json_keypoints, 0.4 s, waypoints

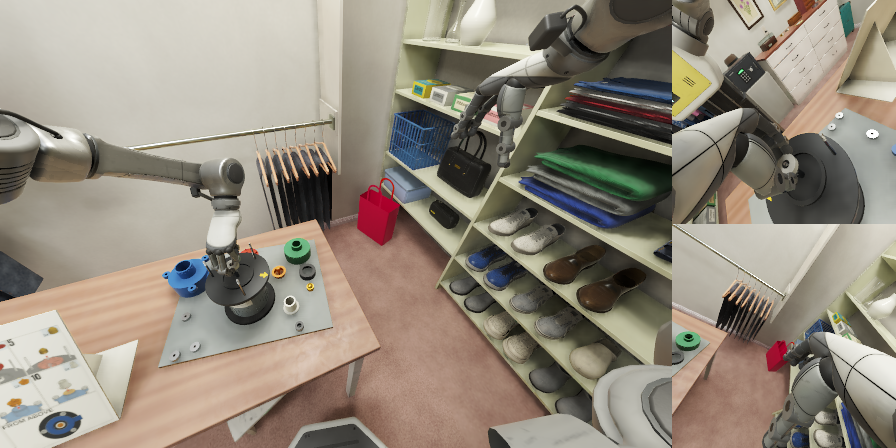R 499 -324 527, 0 0 -100, 100 0 0, 104, tips 9 -10 133, 25 112 135, 7 113 135, -11 113 131. L 543 219 214, -3 0 -100, 100 -9 -2, 27, tips 15 -28 134, 26 -70 135, 7 -72 135, -11 -46 60. Base. Camera 138 -13 700, 73 -10 -68, -13 -99 0
{"right": {"points": [499.4, -324.4, 647.4, 437.3, -324.2, 527.5, 561.0, -324.2, 527.2], "thumb": [8.8, -10.0, 133.1], "index": [24.9, 112.2, 134.9], "middle": [6.5, 112.7, 135.3], "ring": [-11.4, 113.1, 131.3]}, "left": {"points": [546.1, 219.6, 334.0, 566.4, 216.9, 213.4, 519.8, 221.2, 214.6], "thumb": [14.9, -28.4, 134.0], "index": [25.6, -70.4, 134.8], "middle": [6.7, -72.4, 134.7], "ring": [-10.9, -46.2, 60.0]}, "base": [0.0, 0.0, 0.000]}

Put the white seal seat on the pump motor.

{"right": {"points": [499.3, -324.0, 647.6, 437.3, -323.9, 527.7, 561.0, -323.9, 527.5]}, "left": {"points": [546.5, 219.1, 336.3, 569.0, 216.2, 215.7, 517.8, 221.0, 217.0], "thumb": [14.9, -26.5, 134.0], "index": [25.5, -72.8, 134.9], "middle": [6.7, -74.3, 134.8], "ring": [-10.8, -45.4, 60.7]}, "base": [-0.1, -0.1, 0.000]}
